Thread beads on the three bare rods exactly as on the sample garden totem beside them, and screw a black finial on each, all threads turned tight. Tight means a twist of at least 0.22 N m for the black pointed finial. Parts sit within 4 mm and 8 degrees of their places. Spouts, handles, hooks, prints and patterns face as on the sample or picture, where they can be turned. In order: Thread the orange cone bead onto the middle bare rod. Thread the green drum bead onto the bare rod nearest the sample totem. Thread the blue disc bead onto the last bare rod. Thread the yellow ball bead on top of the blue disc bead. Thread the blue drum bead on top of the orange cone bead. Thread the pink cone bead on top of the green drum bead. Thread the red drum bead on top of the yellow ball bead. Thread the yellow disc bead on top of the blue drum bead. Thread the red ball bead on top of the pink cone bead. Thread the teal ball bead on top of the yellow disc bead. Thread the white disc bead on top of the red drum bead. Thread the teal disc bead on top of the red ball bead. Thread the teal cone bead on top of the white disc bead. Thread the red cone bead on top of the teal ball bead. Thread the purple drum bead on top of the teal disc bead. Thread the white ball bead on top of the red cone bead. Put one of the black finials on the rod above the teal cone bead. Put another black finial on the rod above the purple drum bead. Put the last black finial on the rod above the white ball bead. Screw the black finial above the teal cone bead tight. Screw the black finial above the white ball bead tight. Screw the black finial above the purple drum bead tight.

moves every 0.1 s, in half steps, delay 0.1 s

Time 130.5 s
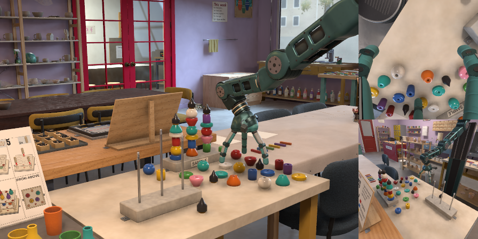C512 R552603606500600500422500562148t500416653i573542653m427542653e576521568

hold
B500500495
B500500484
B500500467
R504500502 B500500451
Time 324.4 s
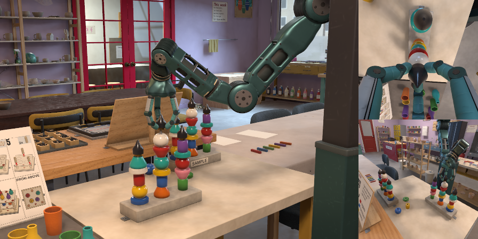C512 R482569580499600500527500404026t500478651i518511651m482510650e543545568

R498500501
R500496500
R502496499
Rt500526485i467481475m532481476
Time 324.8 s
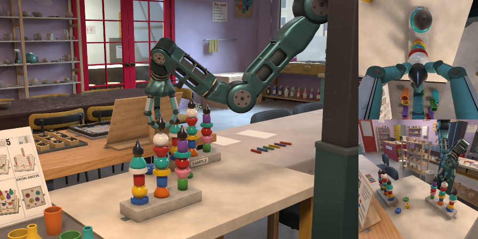C512 R482568580500600500527500404026t500478651i518510651m482511651e543545567

R502502499t500521489i473484482m526485483
R500504500t500520490i474485483m525485484
R500506500
R500506500
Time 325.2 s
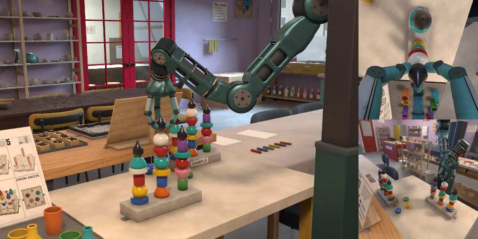C512 R482569580500600500527500404026t500478651i518511651m482511651e543545567

R501506502
R501506502
hold
Rt500521489i471484481m527484482
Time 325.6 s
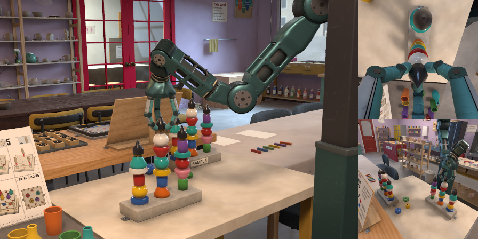C512 R482570580500600500527500404026t500478651i518511651m481511651e544546567

Rt500521490i472484482m527485483
Rt500520490i473485483m526485484
R501500502500494500500
R501500502500456500500t500523488i470483479m529483480
R501500502500420500500t500522489i471483480m528484481
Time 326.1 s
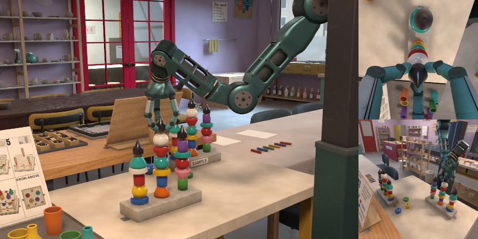C512 R482570580500600500532500405026t500478651i518511651m481511651e544546567

R503502501500424500500i472484481m528484482
R501506502500446500500t500524487i468482477m531482478
R501510502500456500500t500527485i465480474m534480475
R501508502500468500500t500528484i464480472m535480473
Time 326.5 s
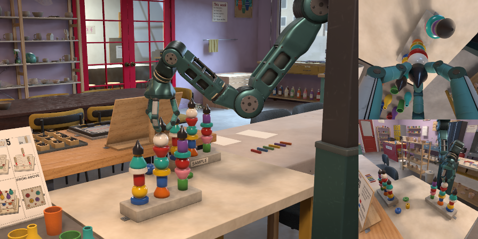C512 R482571580501600500573500432026t500478651i518511651m481511651e549550570

R501506502500516500500
R502504503498566501500m535480472
R501504502500590500500
R501504502500588500500
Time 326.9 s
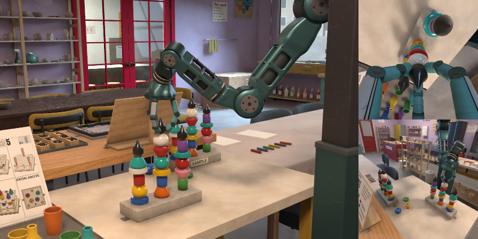C512 R482571580500600500557500418026t500479651i518510651m481511651e549550569

R501504502500558500500
hold
hold
hold
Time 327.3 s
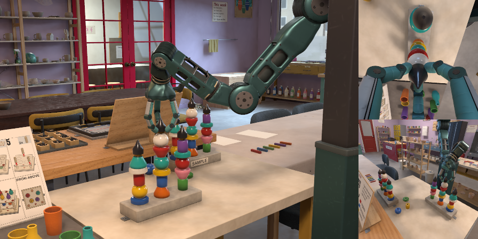C512 R482571580500600500527500404026t500479651i518510651m481511651e544546567

R502502503t500515493i480489489m520488489
R502500503t500501500i499500500m501500500
R502492503500494500500t500499500i501500500m499500500
R502484503500486500500t500498500i501501500m499500500
R501470502500478500500t500498499i501500499m500500499
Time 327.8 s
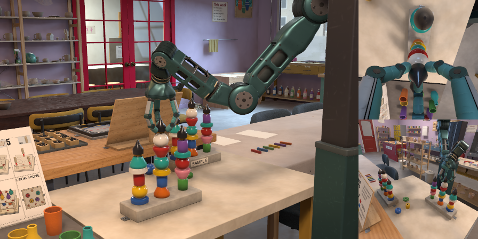C512 R482570580500600500530500405031t500477651i520512652m479512652e544546567

R500460500500472500500t500498499i501501499m500500499
R500456500500468500500t500494501i507504500m495503500
R500458500500466500500t500494502i507504501
R500460500500466500500t500494502
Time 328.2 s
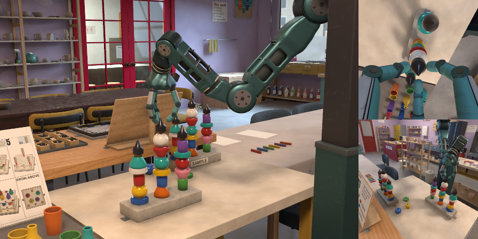C512 R482562580500600500550500413038t500473651i524514652m476514652e543545568

R500462500500470500500m497502501
R500470500500476500500
R500478500500482500500t500499500
R500488500
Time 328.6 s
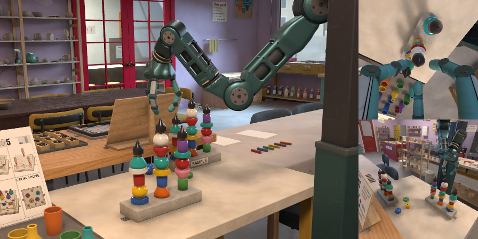C512 R482555580500600501567500425046t500468653i527516652m473516653e541544569

hold
hold
R502500499
R502490499e501490502
R500474500e501472502
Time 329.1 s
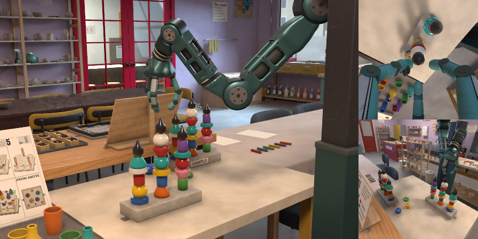C512 R482554580500600500568500427047t500468653i527516652m472516653e541543569

R500460500e501460502
R501458502e501458502
R501466502e501464502
R500480500e501480502
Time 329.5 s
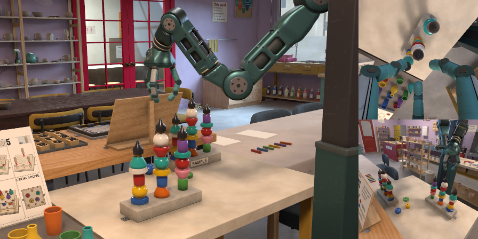C512 R482545580500600500568500427047t500468653i527516652m472516653e540536569

hold
hold
R500500500
hold
hold
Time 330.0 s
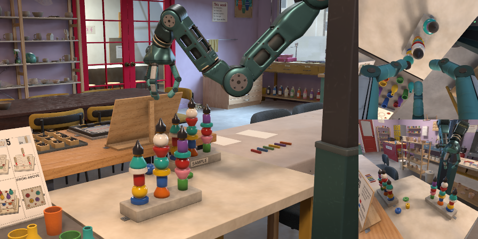C512 R482544580500600500568500427047t500468653i527516652m472516653e541533569

R491498492497510499500
R476496479496524500500
R454510468496540500500
R433534467496550500500
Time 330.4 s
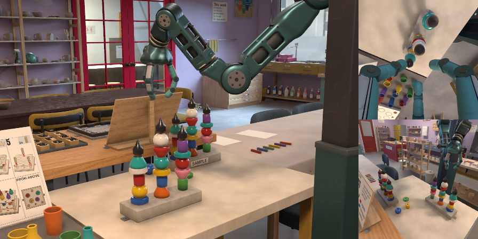C512 R479544577500600498559499419047t500468653i527516652m472516653e539531568

R423552470494552501500
R425562474495554503500
R438566476495560503500
R453566478494568501500
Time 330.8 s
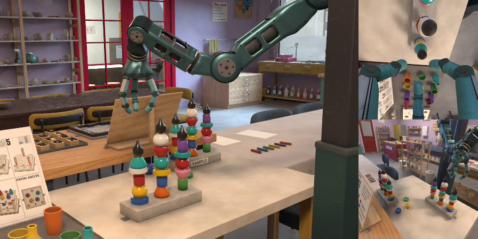C512 R463556570499600495523495403047t500468653i527516652m472516653e531522564

R475562480494574501500
R495556482494576501500
R510550485494576501500
R516546491494574501500
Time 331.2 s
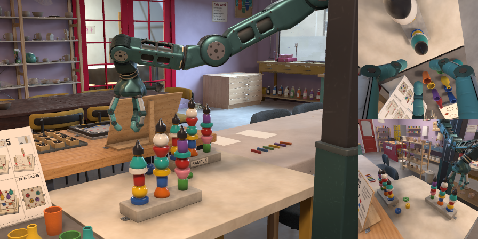C512 R459568566495600492470491405047t500468653i527516652m472516653e523510562

R519544494494576501500
R519544496495576503500
R516544500496574505500
R517544502496572505500
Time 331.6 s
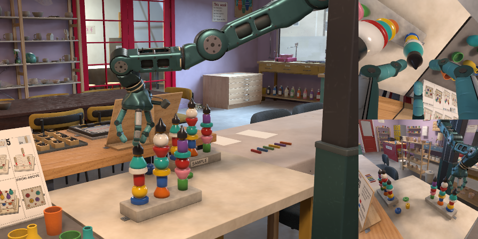C512 R463578565489599492424486436047t500468653i527516652m472516653e521506564

R514538501495562503500
R509528504497546502500
R505516504498526501500
R503506501498510501500
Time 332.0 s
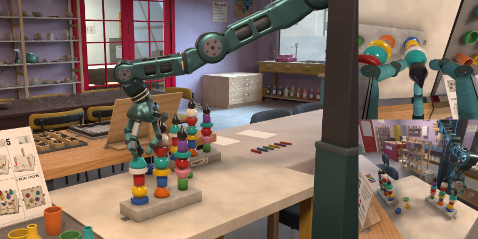C512 R465586565484599496405483472047t500468653i527516652m472516653e521508567

hold
hold
R500498500500508500500t500501500m501499500
R497496499500516500500t500507500i495497500m506496500
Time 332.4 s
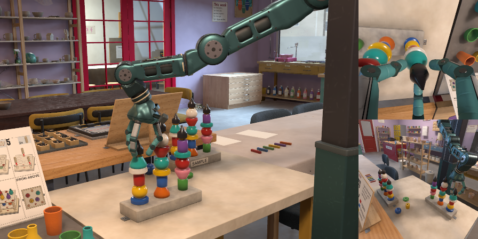C512 R465586565483599495405483475047t500468653i527516652m472516653e522509567

R499496498500518500500t500512500i490494500m511494500
R500498500500524500500t500512500i490494500m511494500
R500502500500558500500t500512500i490494500m511494500
R498500497501594502500t500506497i494496497m508496496
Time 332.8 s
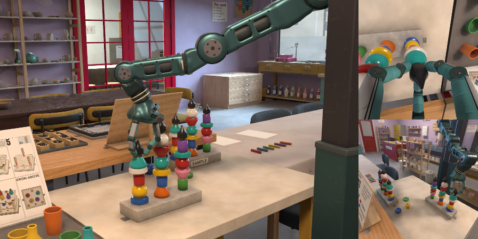C512 R465585565483599499402483493030t500477654i520512653m480511654e522509568

R496500498501612502500t500518489i479488486m522487485
R496502498500616500500t500529481i466480473m535480471
R495500499498616501500t500532480i464479470m537479469
R496498500499616503500t500531481i465480472
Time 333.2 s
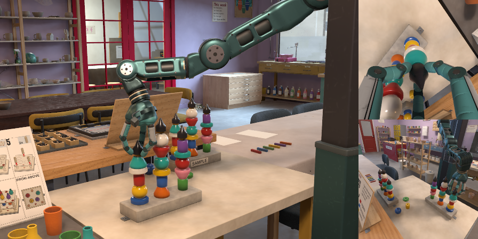C512 R465586565488598513428483567026t500478652i519511652m482511652e524513570

R496498500499616503500t500530482m536479471
R496498500501616502500
R496498500501616502500
R497498502501616502500t500527485i468482477m533481475
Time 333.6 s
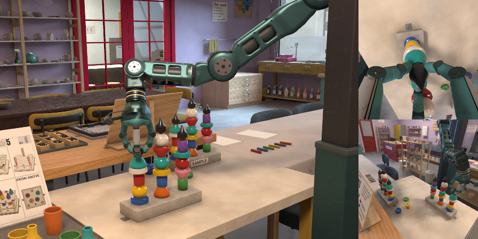C512 R465586565501598518503482598026t500479651i519511651m482511652e530522572

R497498502501616502500t500530482i465480472m536479470
R498498504501616502500
R498498504501616502500
R498498504501608502500i466480473
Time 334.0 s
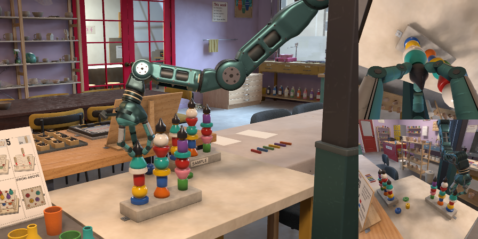C512 R465586565514598511577482562026t500479651i519511651m482511652e536529571

R498498501501568502500
hold
R498498501502504499500
hold
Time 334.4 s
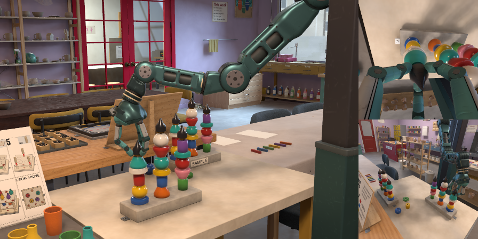C512 R465586565516599504595483526026t500479651i519511651m482511652e538531569

hold
R500496500500490500500t500523488i472484481m529483480
R500496500499482498500t500508497i490494495m511494495
R500498500499478498500t500499500i501500500m499500500
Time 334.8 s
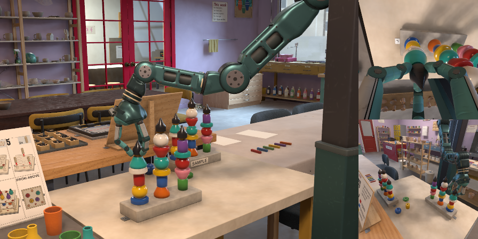C512 R465586565516599505594483529026t500479651i519511652m481511652e538531569

R500498500502470499500t500499500
R502498499502436499500t500498500i501501500m499500500
R503500498501402497500t500498500i501501500m499500500
R503502498499388498500t500496500i504502500m496502500
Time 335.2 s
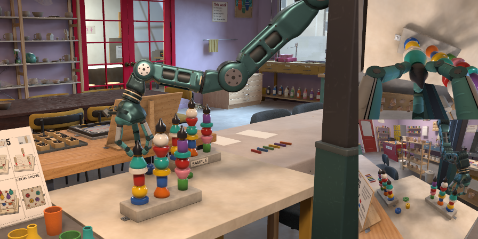C512 R465585565513598512578482560032t500476652i521512652m479512653e537530570

R503502501499386498500t500495500i504502500m496503499
R503500501499384498500t500496500
R503500498499384498500t500498500
R502500499499386498500
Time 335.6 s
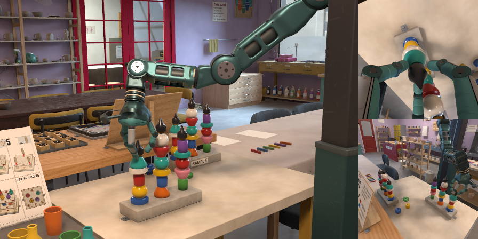C512 R465586565501598518506482598041t500471652i525514652m475515652e532525572

R502498499499386498500
R503498501499384498500
R503500501500384500500
R501500502498386501500
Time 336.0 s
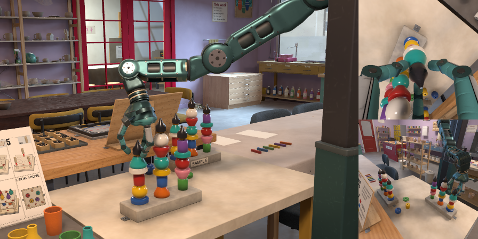C512 R465586565488598513430482569042t500471652i525514652m474515652e526516571

R501498502499386498500
R501498502500386500500
R500498500500392500500
R502500499501432497500m501500500
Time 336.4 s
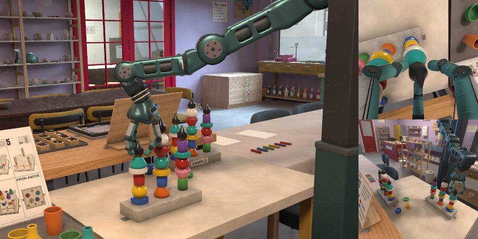C512 R465586565482598499402482494042t500471652i525514652m474515652e522509568

R500498500502476499500
R500500500500496500500
hold
hold
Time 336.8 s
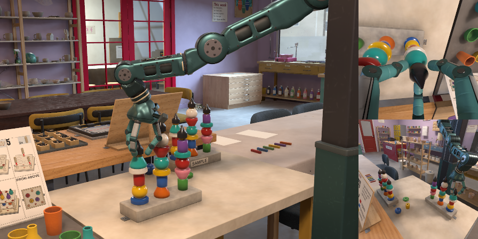C512 R465586565484599495405483474042t500471652i525514652m475515652e522509567

R500500500500508500500t500502500i498499500m501499500
R501500497500516500500t500507500i493496500m506496500
R501500497500520500500t500511500i490494500m509495500
R502500499500526500500t500511500i490494500m510494500
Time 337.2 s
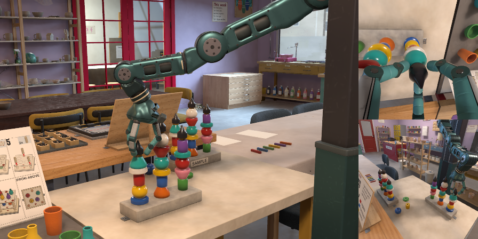C512 R465586565483599497403483481034t500475652i522512652m478513652e521508567

R500500500501558502500t500500499i499499500m502499500
R497502499501594502500t500512494i485491491m515491492
R497502499498612501500t500524486i471483478m529483479
R497500499498616501500t500532481i463478469m537479470
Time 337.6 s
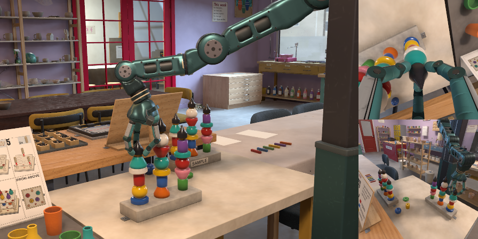C512 R465586565483598506406482531029t500477652i519511653m480511653e522509568

R497500499500616500500i464479471
R497498499500616500500t500530482m535480472
R497498499501616502500
R497498499501616502500t500529483
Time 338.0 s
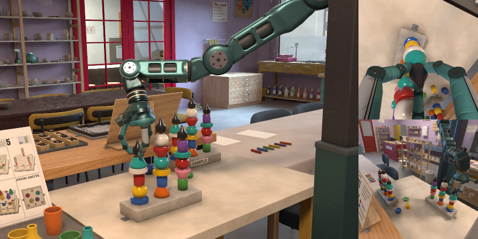C512 R465586565494598516462482591026t500478651i518510652m481511652e526517571

R498498501499616503500
R498498501499616503500
R498498501501616502500
R498498501502616499500t500526486i468481476m532481476
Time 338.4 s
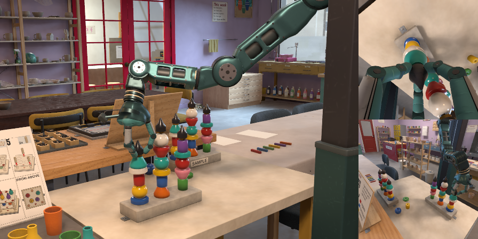C512 R465586565508598515544483588026t500478651i518510652m481511652e533526572

R498498501500616500500t500529483i465479472m535479472
R498498501501608502500
R498498501501568502500
Rt500527485i467481474m533481474
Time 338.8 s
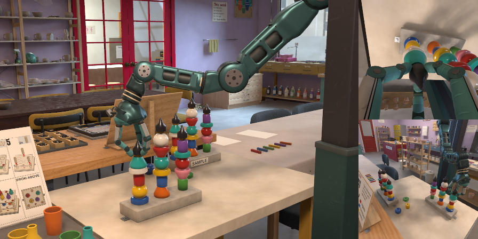C512 R465586565516599505594483530026t500478651i518510652m481511652e537530570

Ri466480474m534480474
Rt500529483i465479471m535479471
Rt500522489i472483481m528483481
R499498498500492500500t500508497i489494495m511494495
R499498498500484500500t500499500i501500500m499500500
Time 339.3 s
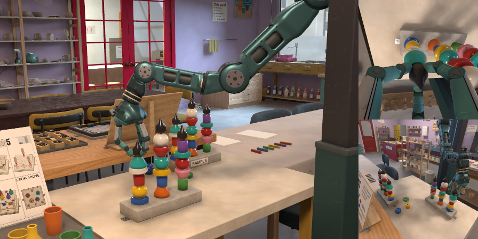C512 R465586565516599504595483526027t500478651i518511652m481511652e538531569

R499498498501478497500t500499500
R499498498501470497500t500498500i501501500m499501500
R501500497499438498500i501501499m499501499
R503502498499404498500t500497499i502501499m498501499
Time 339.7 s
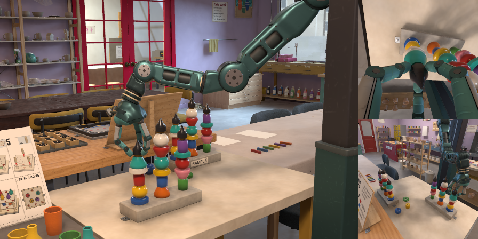C512 R464586565516598507590483539032t500476652i521512653m478513653e537530570

R504500500500386500500t500498499
R504500500500384500500t500499500
R502500499499384498500t500499501i502501501m498501501
R502500499499384498500t500498501i502501501
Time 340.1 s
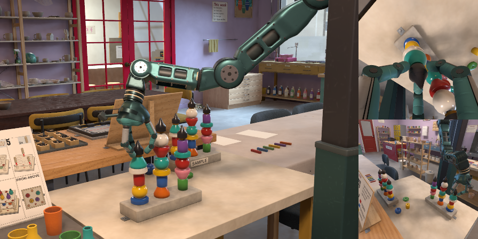C512 R465586565506598517537482591036t500474651i523513652m477514652e534527571

R502500499500386500500t500498501i502501501
R503500501500386500500i502501500
R503498501499386498500
R501498502499386498500t500499500
